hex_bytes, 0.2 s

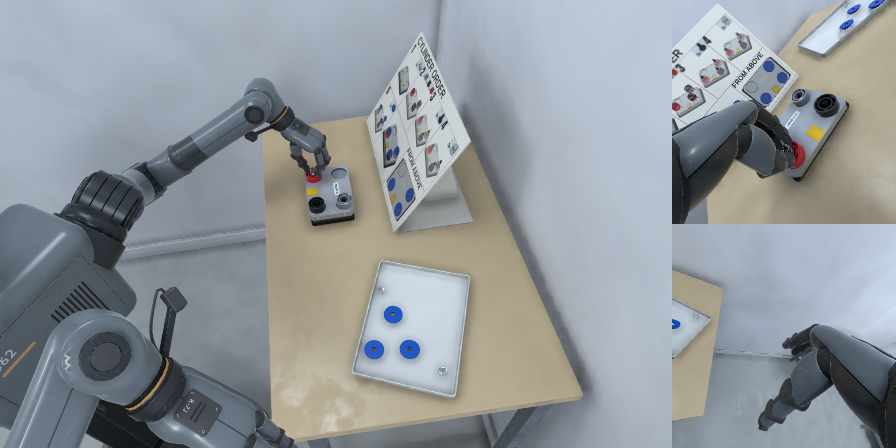R -166 606 160, 0 100 0, 89 0 -45, 96, tips 17 -13 122, 29 106 123, 6 107 125, -18 107 121. L -138 848 863, 0 100 0, -96 0 29, 10, tips 16 -34 123, 25 -62 124, 6 -59 125, -13 -41 61. Base. Camera 915, -7 78 62, 100 9 0

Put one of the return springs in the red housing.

800800800800800800000800800800800800800800800800800800800800800800800800800CD280082D7FD8017D87FF8007E27FF800800800800800800
